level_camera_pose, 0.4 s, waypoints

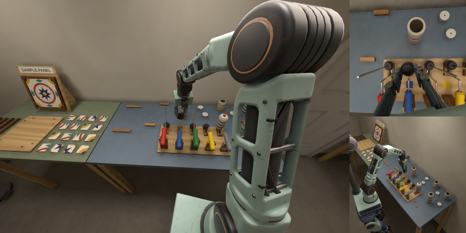R 36 508 525, -4 98 21, 98 0 19, 35. Base. Camera 675, 0 71 70, 100 0 0
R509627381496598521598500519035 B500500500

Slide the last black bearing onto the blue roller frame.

R509648381496598520598500519024
